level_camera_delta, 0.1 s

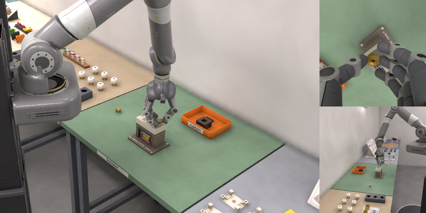R 42 981 1521, 0 100 -1, -100 0 -2, 21, tips 0 -22 175, 30 16 176, 0 22 179, -30 16 177. Base. Camera 1123, 2 52 85, 100 -4 0

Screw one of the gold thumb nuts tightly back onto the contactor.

R500504500500500500485t500505499i500500500m500491497r500500500
